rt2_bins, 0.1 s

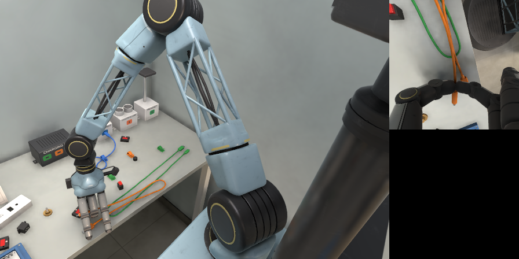R 540 88 50, -13 6 -99, -89 43 14, 0, tips 0 -9 159, 30 105 172, 0 12 161, -30 108 170. Base. Camera -37 425 879, 43 -69 -58, -79 -60 12

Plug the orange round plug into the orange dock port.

0 129 126 129 128 126 127 255 128 128 127 128 128 128 128 128 128 128 127 128 128 128 128
